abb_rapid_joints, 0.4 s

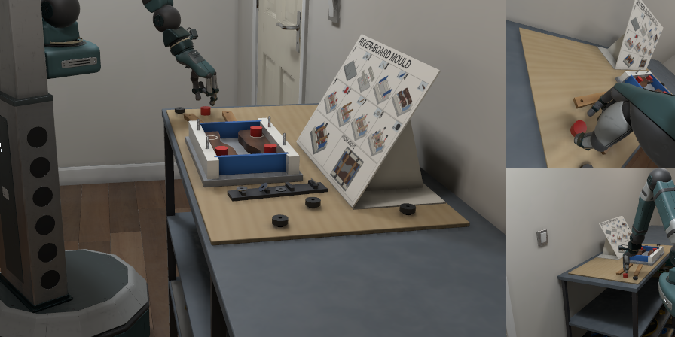R joints 70 26 125 -4 16, 255 -456 926, 15 9 -98, 13 -99 -7, 24, tips 15 20 125, 15 74 126, 6 44 74. Torso joints 655. Base. Camera -883 -2009 1405, 61 72 -34, 77 -64 2
MoveAbsJ [69.6,25.8,124.7,-4.3,16.4], vmax, fine, tool0;
g_MoveTo 24.3;
Set_thumb [14.9,19.6,124.7];
Set_index [14.9,74.2,125.8];
Set_middle [6.5,43.6,74.3];
Set_torso [654.6];
Set_base [0.0,0.0,0.0];

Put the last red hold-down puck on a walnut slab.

MoveAbsJ [69.2,29.6,124.7,-8.1,16.7], vmax, fine, tool0;
g_MoveTo 24.1;
Set_thumb [15.1,19.4,124.7];
Set_middle [6.4,43.6,74.5];
